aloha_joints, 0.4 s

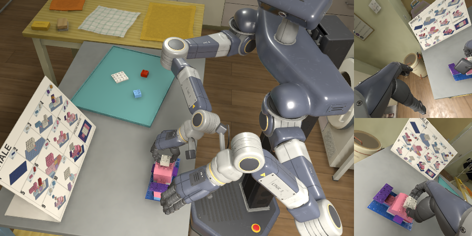R joints -24 93 -97 74 61 -100 114, 419 171 122, 0 0 -100, 95 -30 0, 26, tips 15 26 124, 24 67 125, 6 67 125, -10 42 56, -22 41 51. L joints 89 82 -48 108 84 -97 13, 390 405 280, 0 0 -100, -100 0 0, 96, tips 15 12 123, 21 -106 124, 4 -106 125, -13 -107 122, -28 -104 102. Torso joints 544. Base. Camera 508 794 1034, -13 -66 -74, -99 13 5
[1.552, 1.423, -0.831, 1.888, 1.474, -1.695, 0.232, 1.00, 0.015, 0.012, 0.123, 0.021, -0.106, 0.124, 0.004, -0.106, 0.125, -0.013, -0.107, 0.122, -0.028, -0.104, 0.102, -0.422, 1.626, -1.697, 1.286, 1.066, -1.740, 1.985, 0.27, 0.015, 0.026, 0.124, 0.024, 0.067, 0.125, 0.006, 0.067, 0.125, -0.010, 0.042, 0.056, -0.022, 0.041, 0.051, 0.544, 0.000, 0.000, 0.000]

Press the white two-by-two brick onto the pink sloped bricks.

[1.551, 1.423, -0.830, 1.887, 1.475, -1.696, 0.231, 1.00, 0.015, 0.012, 0.123, 0.021, -0.106, 0.124, 0.004, -0.106, 0.125, -0.013, -0.107, 0.122, -0.028, -0.104, 0.102, -0.431, 1.615, -1.710, 1.277, 1.059, -1.724, 1.995, 0.12, 0.017, 0.049, 0.117, 0.022, 0.056, 0.122, 0.006, 0.056, 0.121, -0.010, 0.043, 0.056, -0.021, 0.041, 0.051, 0.544, 0.000, 0.000, 0.000]
